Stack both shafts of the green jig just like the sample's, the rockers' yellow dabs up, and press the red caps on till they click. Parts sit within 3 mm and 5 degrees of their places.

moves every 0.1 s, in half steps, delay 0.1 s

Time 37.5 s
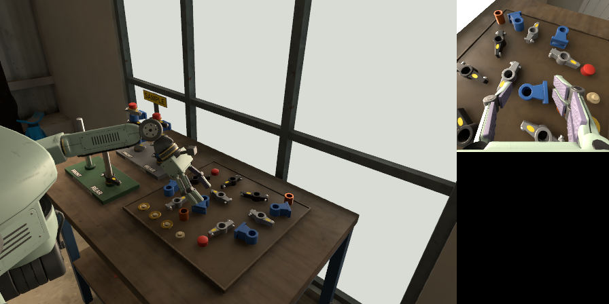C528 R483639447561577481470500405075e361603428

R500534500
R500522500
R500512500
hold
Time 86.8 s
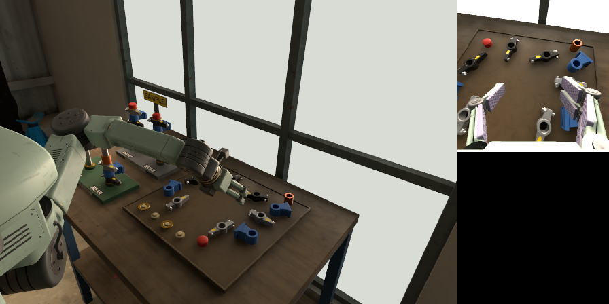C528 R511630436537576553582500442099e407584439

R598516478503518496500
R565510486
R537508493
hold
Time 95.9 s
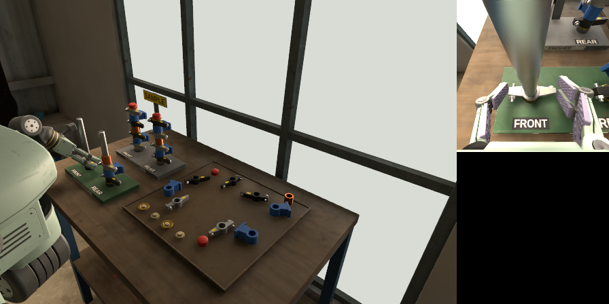C528 R372639498545574550574500433092e330632387

hold
hold
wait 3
R498492498
R493484491
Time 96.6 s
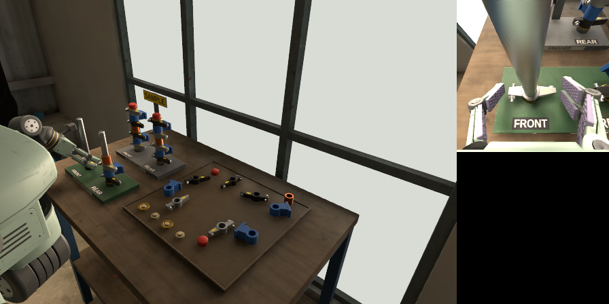C528 R372638498545574550574500433100e330632387

R484472472
R477462448
R480452418500502500500
R491450394
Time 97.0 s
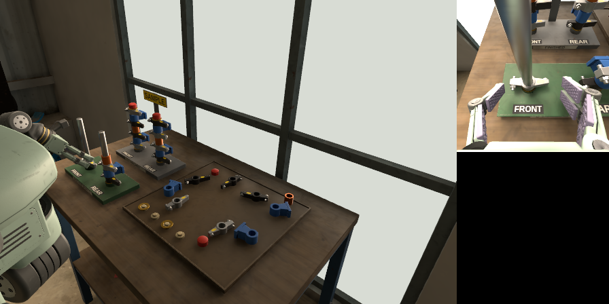C528 R368632490545574550574500433100e328631383

R515450383498508500500
R543452382498512500460
R573460392498516500460
R594466401498518498460
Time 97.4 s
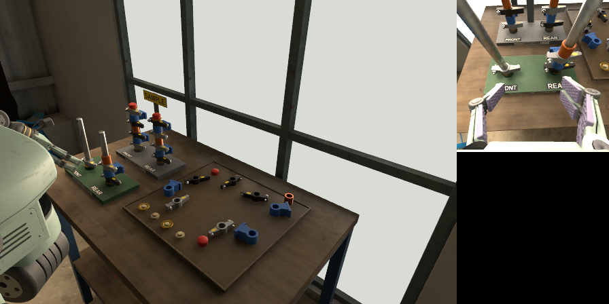C528 R376621463547574547569501428093e324630366

R612472415498520498460
R622478430496520501462
R630484441498520500500
R635490449498520498500
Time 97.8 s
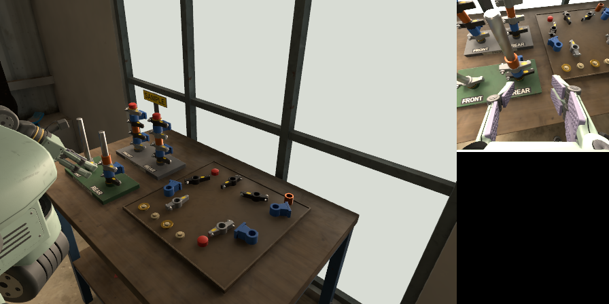C528 R397616449552575540561501420063e323628367

R636494459498520498500
R639496464498520500500
R641500470500520500500
R640502476500518498500
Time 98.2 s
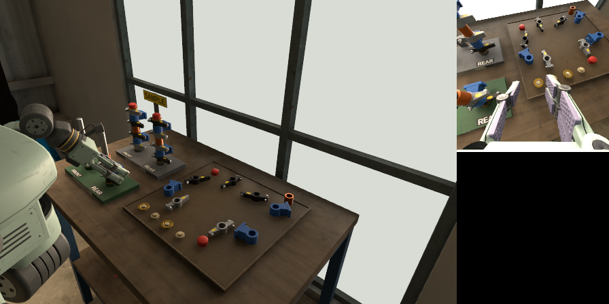C528 R429615439557576532548501412048e327617385

R643506480500518498500
R641508486500520498500
R640510490500520498500
R644512492500518498500
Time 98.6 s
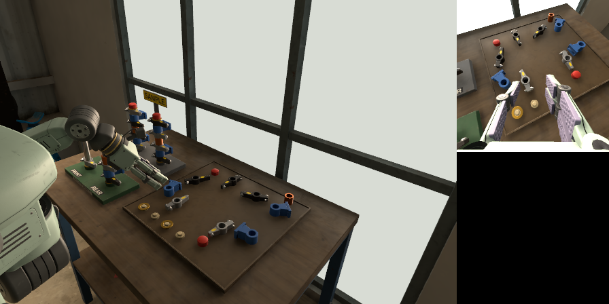C528 R455616436560576524537500407048e336608403

R642514494500518498500
R643516498500518500500
R642520504502518500500
R640522506502518498500
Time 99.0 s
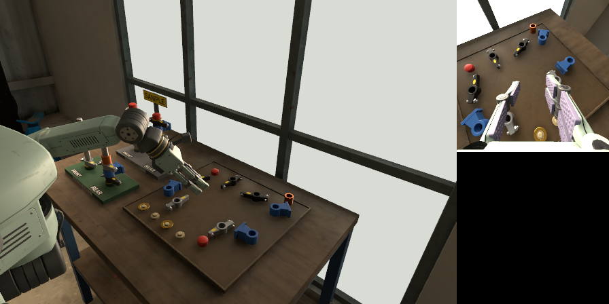C528 R489620435562577515523500403048e364598429

R640524508500518498500
R639526513500516498500
R643528516502514498500
R639532519502510498500
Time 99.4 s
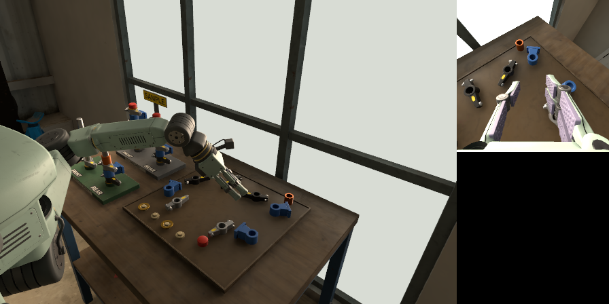C528 R519626437564577507511499401048e391598440

R617530519502506500500
R599526520
R566518514502500498500
R537512505
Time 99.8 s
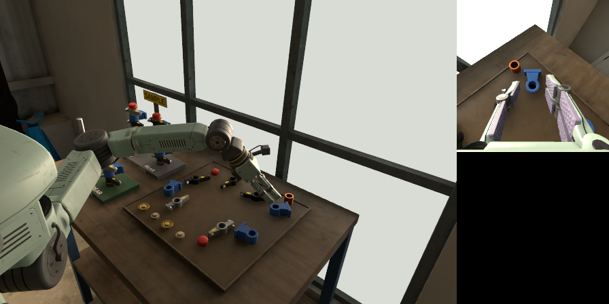C528 R539631441563577505508499400048e411599442

R516506502
hold
hold
hold
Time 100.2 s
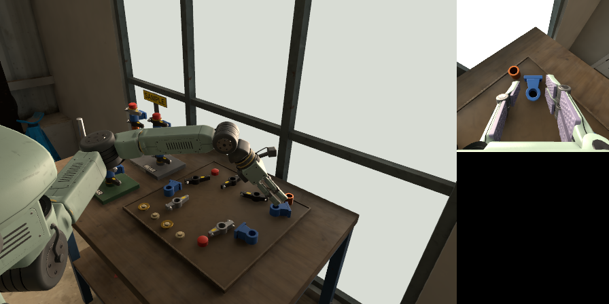C528 R541632441564577505508500400048e413599442

hold
R500522502
R500542502
R500550502
R500544500
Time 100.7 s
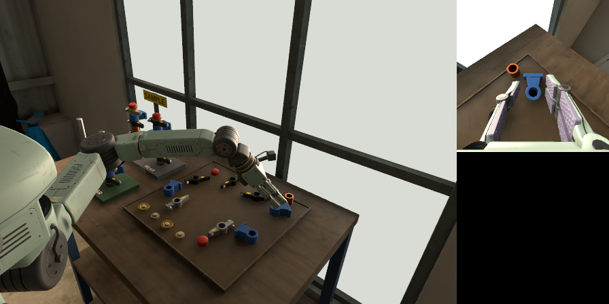C528 R541638441564577505508500400048e412603442

R500534498
R498524500
R500512500
hold
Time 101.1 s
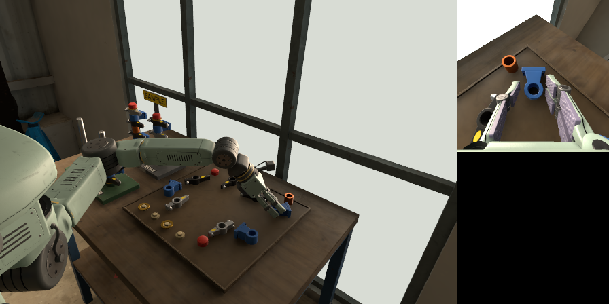C528 R541644441564577505508500400048e412606442

hold
R500500500500500500476
hold
hold
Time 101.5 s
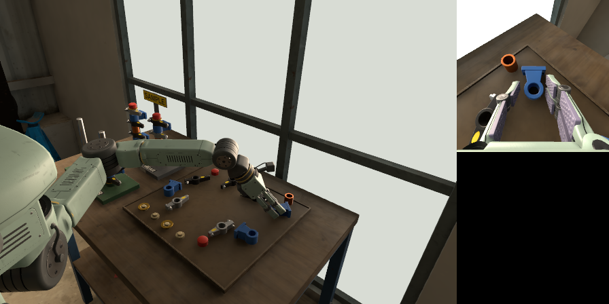C528 R541644441564577505508500400044e412606442

hold
hold
hold
hold
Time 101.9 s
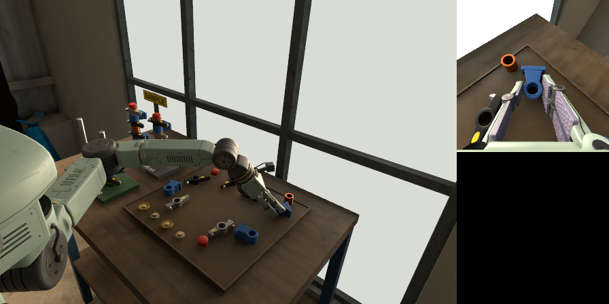C528 R541644441564577505508500400034e412606442

hold
hold
hold
R498492500
